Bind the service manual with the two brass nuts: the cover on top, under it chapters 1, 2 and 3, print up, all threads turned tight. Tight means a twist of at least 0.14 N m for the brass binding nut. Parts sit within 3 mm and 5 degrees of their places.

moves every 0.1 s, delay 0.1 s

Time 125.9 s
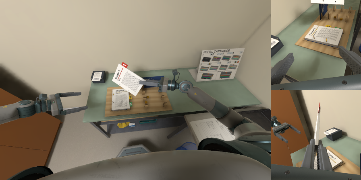C553 R504618356406517530535543583008e630622281 L408645337569553550559500419128e332560241 E492553

R454497483483514509500
R456499483483514509500
R458501484483514509500
R461505485483514510500
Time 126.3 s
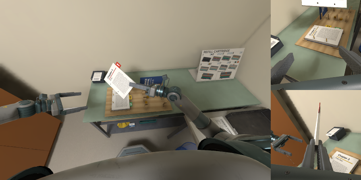C553 R486617350411516543543563565008e600647269 L408645337569553550559500419128e332560241 E492553

R466509486483514510500
R471516487484514511500
R477523489485513512500
R484530491486513514500e451509437
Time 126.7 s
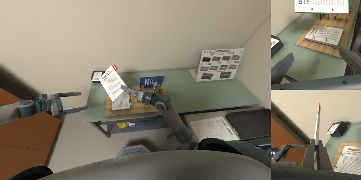C553 R476621346417516553545577546008e579656256 L408645337569553550559500419128e333560241 E492553

R491537493487513514500e455502433
R499545495488514515500e462497433
R505551497489514516500e472494440
R510556499490514516500e488493452
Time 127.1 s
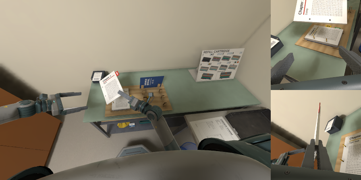C553 R471632344424513563537589527008e563658235 L408645337569553550559500419128e333560241 E492553

R513559500490514516500e500493466
R515560501490514516500e507495478
R515559501491513516500e512497488
R513551500492511514500e513499496
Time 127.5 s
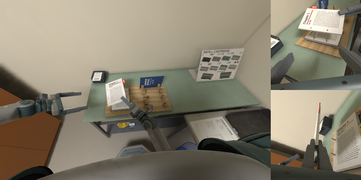C553 R475654345434507575520597509008e562656220 L408645338569553550559500419128e333560242 E492553

R511540500494509511500e511499502
R508524500e507500503
Re504500503
hold
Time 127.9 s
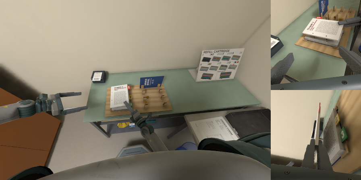C553 R478667345441505581510600501008e565655220 L408645338569553550559500419128e333560242 E492553

R501499499500500501500
hold
hold
R501499499501500501500
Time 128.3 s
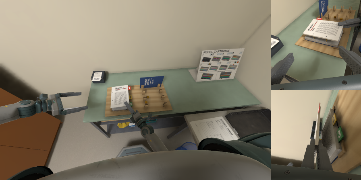C553 R478668345441505581509600500008e565655220 L408645338569553550559500419128e333560242 E492553

R501501499
R502504499501500501500
R502505499
R502506499501500501500
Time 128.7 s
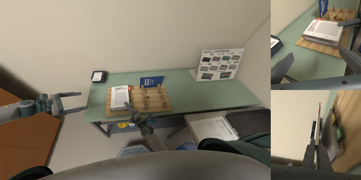C553 R479669345442504581508600501008e567656221 L408645338569553550559500419128e333560242 E492553

R501506499
R501506499
R501505499
R501504500501500499500
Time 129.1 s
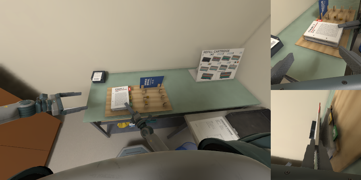C553 R479671345442504581508600501008e569656223 L408645338569553550559500419128e333560242 E492553

R501502500
R500502499501500498500
hold
hold
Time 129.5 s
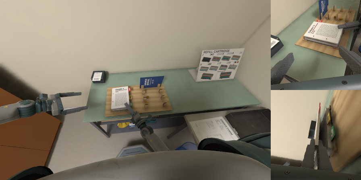C553 R479673345442505581510599501008e569656223 L408645338569553550559500419128e333560242 E492553

hold
R501499500501500500510
R501500499501500500507
R504500494
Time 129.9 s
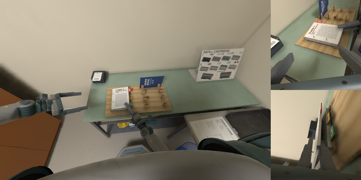C553 R479673345442505581511599502015e569656223 L408645338569553550559500419128e333560242 E492553

R509500488
R514499481
R517496477500499500500
R516487474502497499500
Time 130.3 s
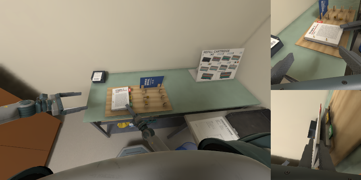C553 R482673340442505581511599502015e574654220 L408645338569553550559500419128e333560241 E492553

R512475474505495497500
R505458477510491495500
R498443481514488493500
R494434484516485492500e534496517
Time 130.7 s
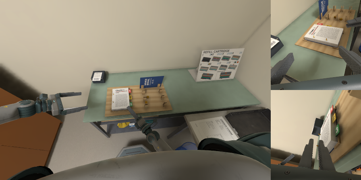C553 R484664334437502577515599509015e580652217 L408645338569553550559500419128e333560242 E492553

R492430485517484492500
R496432489517483491500
R501436493517483490500
R509442500516484489500
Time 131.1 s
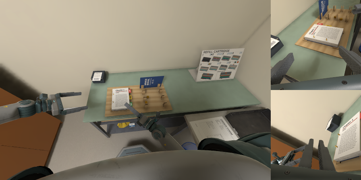C553 R482639329422496563522592533015e594650226 L408645338569553550559500419128e333560242 E492553

R515447507516484489500
R523454515515484488500e569468586
R529460521514484487500
R534469526513485487500e578436593
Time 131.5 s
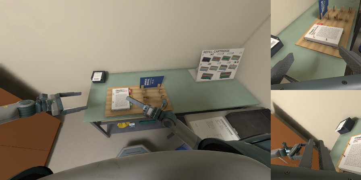C553 R488624333412498547526581552015e614642251 L408645338569553550559500419128e333560242 E492553

R536475528512487488500e572425585
R535480528510489489500e562420573
R533484526508491490500e548426557
R530487524507493491500e532445536
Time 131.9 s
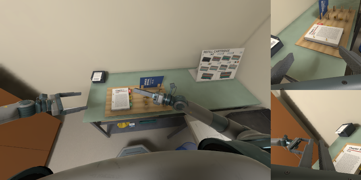C553 R499616342406506534528570565015e636618276 L408645337569553550559500419128e332560241 E492553

R527489522506493492500e517468518
R529487524507492492500
R536483530509489490500
R544481536512487487500
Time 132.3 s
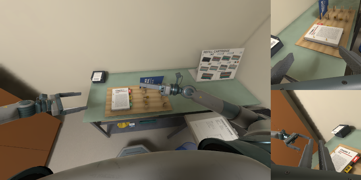C553 R509613351404513526529562573015e641609281 L408645337569553550559500419128e332560241 E492553

R549482540513486486500
R551486542514486486500
R551494542514485486500
R551503542514485487500
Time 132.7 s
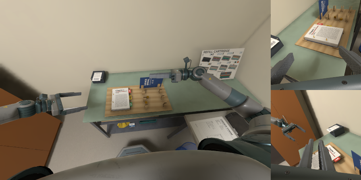C553 R523609363404524515525547585015e641604286 L408645337569553550559500419128e332560241 E492553

R550514542515485487500
R549525542515485488500
R546534540515486490500
R543542538514486491500
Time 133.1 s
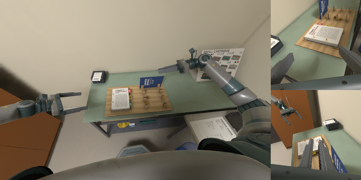C553 R542615379407537503513526596015e635602299 L408645337569553550559500419128e332560241 E492553

R540548536514486492500
R539551535514487492500
R539552535514487492500
R536549532513488492500
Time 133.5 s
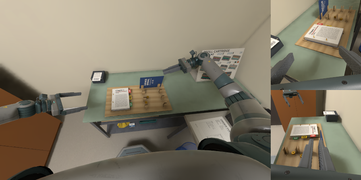C553 R555631392410544495499510599015e625603310 L408645337568553550559500419128e332560241 E492553

R530541526511490493500
R520530518508493495500
R511517509505496496500
R505508503
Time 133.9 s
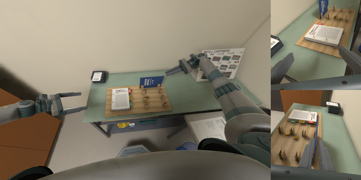C553 R563642399413549491490500599015e616600320 L408645337569553550559500419128e332560240 E492553

hold
R501501499500500499500
hold
hold
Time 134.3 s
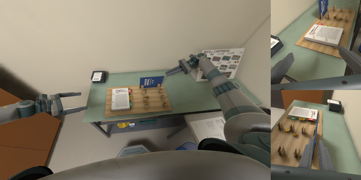C553 R564642399414550491489499599015e616600321 L408645337569553550559500419128e332560240 E492553

R494508498500500500511
R487517497
R479524496
R476526496
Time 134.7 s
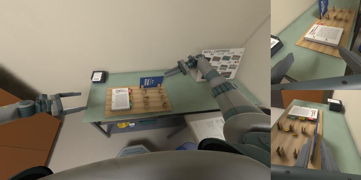C553 R560647399414550491489500599026e614602321 L408645337569553550559500419128e332560240 E492553

R477522496
R482517496
R489510497
R495504498
